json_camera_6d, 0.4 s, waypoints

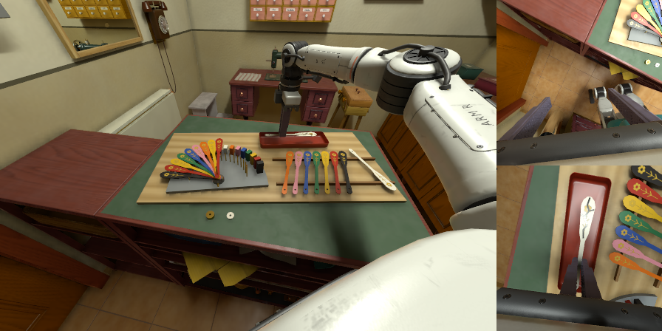R 133 -129 664, 0 72 70, 3 70 -72, 8. L -408 47 153, 0 72 69, 91 -28 29, 128. Base. Head -24 44. Camera 431, 0 -72 -69
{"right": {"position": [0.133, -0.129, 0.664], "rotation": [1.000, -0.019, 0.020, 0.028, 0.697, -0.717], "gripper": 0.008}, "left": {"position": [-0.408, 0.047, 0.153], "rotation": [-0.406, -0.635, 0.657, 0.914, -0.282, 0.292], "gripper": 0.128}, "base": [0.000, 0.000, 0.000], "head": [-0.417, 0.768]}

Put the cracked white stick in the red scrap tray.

{"right": {"position": [0.134, -0.114, 0.678], "rotation": [1.000, -0.014, 0.015, 0.020, 0.697, -0.717], "gripper": 0.000}, "left": {"position": [-0.408, 0.047, 0.153], "rotation": [-0.406, -0.635, 0.657, 0.914, -0.282, 0.292], "gripper": 0.128}, "base": [0.000, 0.000, 0.000], "head": [-0.415, 0.767]}
